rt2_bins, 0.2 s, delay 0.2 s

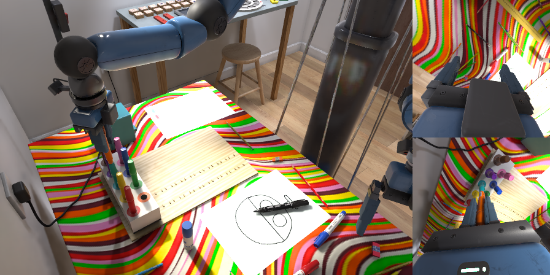R 668 -304 230, -2 -4 -100, -89 -46 4, 18. L 502 283 250, 34 9 -94, 26 -97 0, 94. Base. Camera 905 205 711, -57 -47 -67, -64 77 0

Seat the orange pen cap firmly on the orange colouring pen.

0 123 126 127 131 124 128 255 128 128 128 128 128 128 0 128 128 128
